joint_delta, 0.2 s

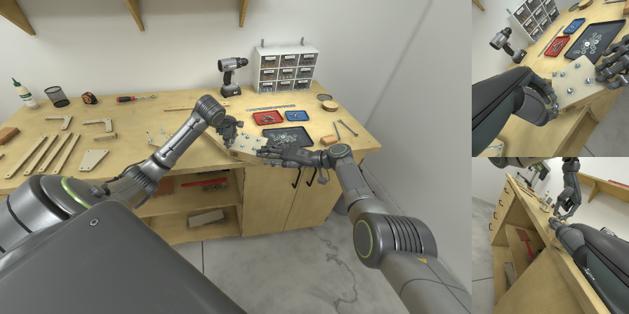R joints 64 -14 23 63 -67 -87, 681 244 910, -3 38 -92, -10 92 39, 27, tips 66 123 89, 30 164 123, 5 172 131, -20 166 123, -47 145 104. L joints 21 39 110 24 -94 34, 639 466 985, 0 -1 -100, -94 -34 0, 17, tips 18 -38 148, 28 -73 149, 7 -73 149, -12 -48 78, -25 -46 71. Torso joints 812. Camera 122 52 1545, 58 42 -70, 59 -81 0

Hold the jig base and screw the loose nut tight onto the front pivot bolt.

R507498488489503504485t500500500i500501499m501489508r500500500l500500500 L541414491292354653500t500500500i500500500m500500500r500500500l500500500
